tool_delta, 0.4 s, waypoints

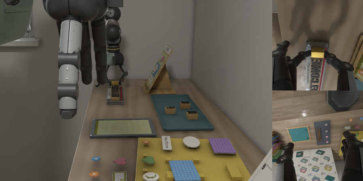R -73 106 405, 0 100 0, -1 0 100, 126, tips 0 -75 145, 23 74 147, 0 74 147, -23 74 147. L -95 358 1457, 3 100 8, 100 -4 7, 26, tips 0 23 144, 23 -79 145, 0 -21 146, -23 -83 143. Base. Camera 398, 0 26 96, 100 -1 0

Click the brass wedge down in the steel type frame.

R499499501500500500500 L499500508500500498485t500476490i500500500m500535483r500495497 B500500500
